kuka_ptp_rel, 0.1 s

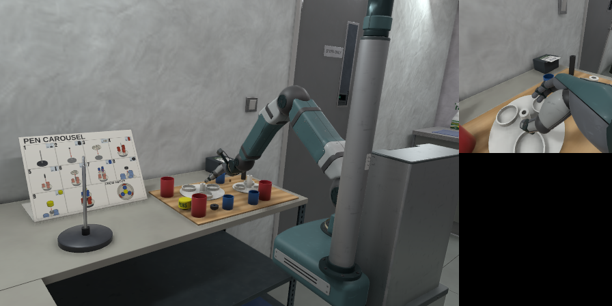R joints 3 46 96 -21 63, 777 -5 81, 57 51 -65, 66 -75 -1, 52, tips 15 13 124, 21 80 126, 4 80 125. Torso joints 622. Camera -502 788 564, 80 -55 -24, -55 -83 7

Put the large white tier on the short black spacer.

PTP_REL {A1 0.02, A2 0.09, A3 -0.12, A4 0.01, A5 0.00}
GRIP(52.3)
